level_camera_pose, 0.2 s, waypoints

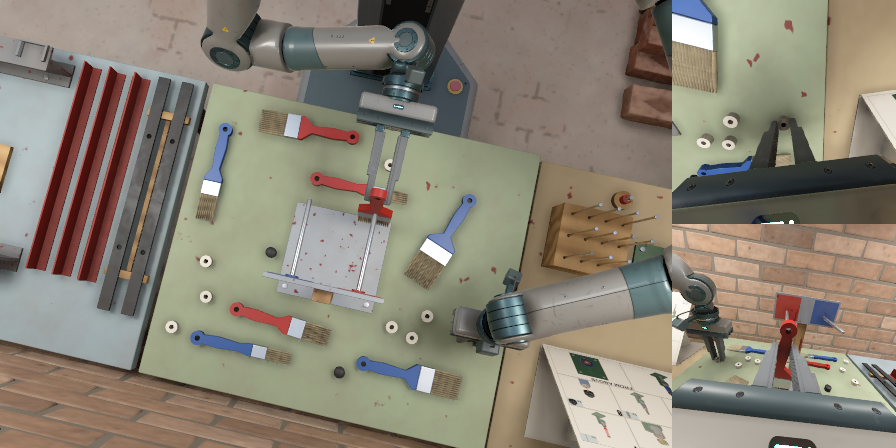R 66 961 152, -22 14 -97, -98 0 22, 22. L 257 1148 -104, -5 98 -20, 98 0 -21, 22. Base. Camera 1166, -1 99 11, 100 1 0
R516740288478514403402500522022 L564787224495598480598500479022 B500500500

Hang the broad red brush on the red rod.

R516740287478514403402500522000 L564787224496598479598500479000
